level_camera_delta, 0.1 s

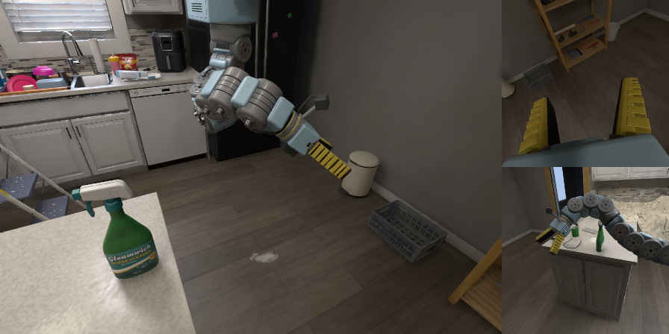R 202 299 478, 82 58 -4, 2 -11 -99, 92. Camera 568, 1 55 83, 100 -1 0

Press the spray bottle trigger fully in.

R448498489497506487500
